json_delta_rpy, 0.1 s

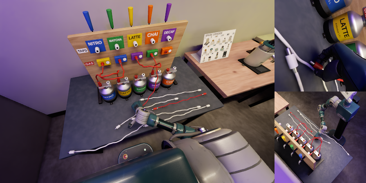R 399 -115 19, 15 -35 -92, 92 39 0, 12, tips 15 33 125, 24 61 126, 7 61 126, -10 41 58, -22 40 52. Base. Head -16 56. Camera 120 -23 718, 54 -15 -83, -28 -96 0

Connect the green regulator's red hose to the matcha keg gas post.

{"arm": {"position": {"x": 0.1, "y": 0.0, "z": 5.0}, "grip": 0.01, "thumb": {"thumb_x": 0.0, "thumb_y": -1.0, "thumb_z": 0.0}, "middle": {"middle_x": -0.1, "middle_y": 1.7, "middle_z": 1.2}, "ring": {"ring_x": 0.1, "ring_y": 1.1, "ring_z": -1.1}}}
